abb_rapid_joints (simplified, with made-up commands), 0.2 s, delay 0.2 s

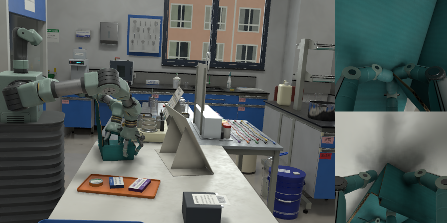R joints 106 15 -129 90 -81 58 41, 520 -54 880, -2 15 -99, -100 -6 1, 49, tips 0 -35 144, 27 15 138, -28 16 141. L joints 83 37 -100 99 -97 81 -97, 437 113 853, -26 -31 -91, -59 -70 40, 0, tips 0 12 134, 6 -1 130, -6 -2 130. Torso joints 356. Base. Camera 278 -1675 1389, 25 95 -17, 97 -25 5
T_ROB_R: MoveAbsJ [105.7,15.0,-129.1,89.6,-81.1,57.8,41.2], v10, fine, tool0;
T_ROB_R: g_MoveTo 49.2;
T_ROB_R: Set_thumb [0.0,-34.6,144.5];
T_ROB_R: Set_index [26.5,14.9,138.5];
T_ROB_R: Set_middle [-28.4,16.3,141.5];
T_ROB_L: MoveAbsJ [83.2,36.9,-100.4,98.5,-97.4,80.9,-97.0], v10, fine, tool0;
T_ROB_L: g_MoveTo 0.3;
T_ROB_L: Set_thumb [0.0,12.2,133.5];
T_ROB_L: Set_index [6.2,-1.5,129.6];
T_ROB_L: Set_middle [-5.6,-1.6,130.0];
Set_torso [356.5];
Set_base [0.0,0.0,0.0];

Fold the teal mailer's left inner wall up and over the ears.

T_ROB_R: MoveAbsJ [104.2,13.2,-129.5,86.4,-83.4,60.7,40.0], v80, fine, tool0;
T_ROB_R: g_MoveTo 32.1;
T_ROB_R: Set_thumb [0.0,-27.8,141.1];
T_ROB_R: Set_index [18.9,11.2,134.3];
T_ROB_R: Set_middle [-18.6,10.6,136.4];
T_ROB_L: MoveAbsJ [81.4,36.5,-100.6,97.2,-96.9,80.1,-98.1], v40, fine, tool0;
T_ROB_L: g_MoveTo 5.7;
T_ROB_L: Set_thumb [0.0,-5.2,120.5];
T_ROB_L: Set_index [-11.9,6.7,113.9];
T_ROB_L: Set_middle [11.3,6.3,114.3];
